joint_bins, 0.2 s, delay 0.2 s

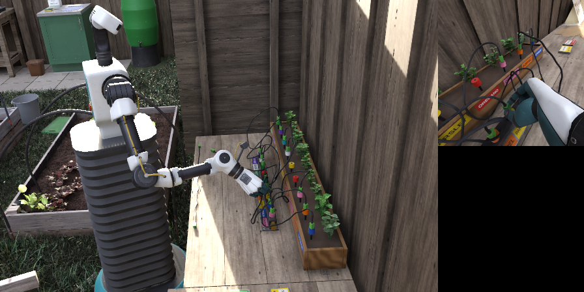R joints -2 34 94 -10 -54 120, 490 -511 78, 71 7 -70, 7 -100 -4, 1, tips 15 35 124, 16 56 125, 7 45 63, -10 43 56, -22 42 51. Torso joints 420. Base. Camera -161 -1841 1066, 29 84 -47, 93 -35 -6

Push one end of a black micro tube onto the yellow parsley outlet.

122 127 121 111 147 143 0 128 128 128 128 128 128 128 128 128 128 128 128 128 128 128 128 128 128 128
